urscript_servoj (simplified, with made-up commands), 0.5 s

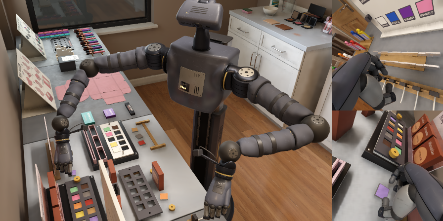R joints 74 56 -104 73 123 -33 -53, 589 -332 20, 0 1 -100, 68 74 0, 21, tips 16 22 106, 17 72 107, 6 44 74, -10 40 66, -22 39 60. L joints 78 70 -87 114 50 -65 64, 539 330 163, 0 0 -100, -99 -17 0, 10, tips 17 -29 106, 17 -65 108, 6 -44 74, -10 -40 66, -22 -39 59. Torso joints 720. Base. Camera 1162 559 1019, -69 -46 -56, -56 83 1
right: servoj([1.2979, 0.9740, -1.8101, 1.2694, 2.1394, -0.5758, -0.9185])
right: rq_move(199)
right: set_thumb([0.016, 0.022, 0.106])
right: set_index([0.017, 0.072, 0.107])
right: set_middle([0.006, 0.044, 0.074])
right: set_ring([-0.010, 0.040, 0.066])
right: set_little([-0.022, 0.039, 0.060])
left: servoj([1.3640, 1.2207, -1.5238, 1.9959, 0.8674, -1.1274, 1.1153])
left: rq_move(228)
left: set_thumb([0.017, -0.029, 0.106])
left: set_index([0.017, -0.065, 0.108])
left: set_middle([0.006, -0.044, 0.074])
left: set_ring([-0.010, -0.040, 0.066])
left: set_little([-0.022, -0.039, 0.059])
set_torso([0.720])
set_base([0.000, 0.000, 0.0000])

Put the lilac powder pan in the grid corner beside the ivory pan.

right: servoj([1.2811, 0.9602, -1.8069, 1.2500, 2.1397, -0.5689, -0.9267])
right: rq_move(192)
right: set_thumb([0.016, 0.020, 0.106])
right: set_index([0.017, 0.075, 0.107])
right: set_middle([0.006, 0.044, 0.073])
right: set_little([-0.021, 0.039, 0.059])
left: servoj([1.3644, 1.2203, -1.5236, 1.9954, 0.8683, -1.1277, 1.1147])
left: set_index([0.017, -0.064, 0.108])
left: set_little([-0.021, -0.039, 0.059])
set_base([0.000, 0.000, -0.0002])
